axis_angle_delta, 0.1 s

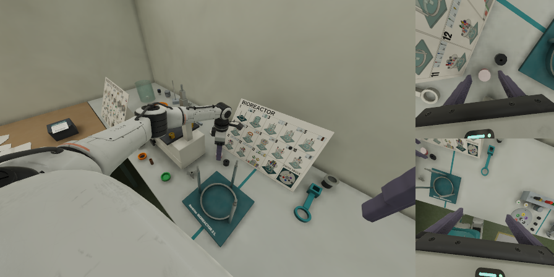R 335 -162 1160, 0 0 -100, 0 -100 0, 128. L 593 302 795, -1 0 -100, -89 -46 1, 79. Base. Head 36 42. Camera 138 49 1364, 60 44 -67, 59 -81 0

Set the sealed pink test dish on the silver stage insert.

right position: 0.0 0.0 0.0
left position: 0.1 0.1 -1.3; rotation: 0.05 -0.99 -0.16 0.2; gripper: 5.3
base: 0.0 0.0 0.0
